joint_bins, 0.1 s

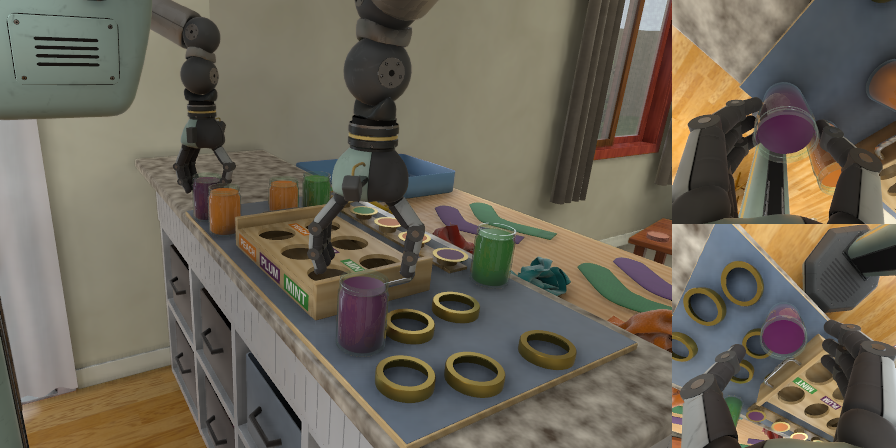R joints 110 56 -125 138 -70 -6 34, 347 -256 137, -1 -1 -100, -69 72 0, 91, tips 0 -55 145, 23 53 147, 0 53 147, -23 53 147. L joints 103 74 -126 131 -67 -12 -87, 346 335 90, 1 -3 -100, 63 -78 3, 67, tips 0 45 145, 23 -33 147, 0 -40 147, -23 -33 147. Torso joints 841. Camera -21 -736 399, 52 78 -34, 84 -54 4

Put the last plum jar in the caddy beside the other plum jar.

128 128 128 128 128 128 128 184 128 128 128 128 128 128 128 128 128 128 128 128 128 128 128 128 128 128 128 96 128 119 126 128 132 127 128 133 127 128 132 127 128
